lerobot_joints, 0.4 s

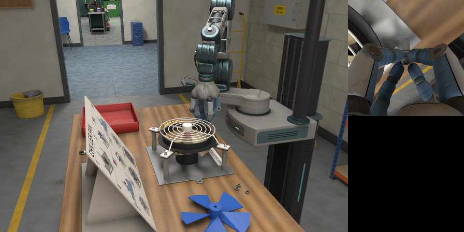R joints 36 -92 -12 139 0 53 -124, 323 91 117, 0 0 -100, -100 0 0, 17, tips 0 -18 157, 18 0 157, 0 18 157, -18 0 158. Torso joints 598. Base. Camera 723 1159 597, -23 -90 -38, -97 25 -1
{"j1.pos": 36.2, "j2.pos": -91.9, "j3.pos": -12.4, "j4.pos": 139.5, "j5.pos": 0.1, "j6.pos": 52.9, "j7.pos": -124.2, "grip.pos": 11, "thumb_x.pos": 0.0, "thumb_y.pos": -18.3, "thumb_z.pos": 157.3, "index_x.pos": 18.2, "index_y.pos": 0.0, "index_z.pos": 157.4, "middle_x.pos": 0.0, "middle_y.pos": 17.7, "middle_z.pos": 156.9, "ring_x.pos": -18.1, "ring_y.pos": 0.0, "ring_z.pos": 157.5, "t1.pos": 597.5, "forward.pos": 0.0, "left.pos": 0.0, "turn_left.pos": 0.0}

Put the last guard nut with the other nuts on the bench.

{"j1.pos": 36.1, "j2.pos": -91.8, "j3.pos": -12.2, "j4.pos": 139.6, "j5.pos": 0.1, "j6.pos": 52.6, "j7.pos": -124.2, "grip.pos": 5, "thumb_x.pos": 0.0, "thumb_y.pos": -13.3, "thumb_z.pos": 157.3, "index_x.pos": 13.2, "index_y.pos": 0.0, "index_z.pos": 157.4, "middle_x.pos": 0.0, "middle_y.pos": 13.7, "middle_z.pos": 156.9, "ring_x.pos": -13.1, "ring_y.pos": 0.0, "ring_z.pos": 157.5, "t1.pos": 597.5, "forward.pos": 0.0, "left.pos": 0.0, "turn_left.pos": 0.0}
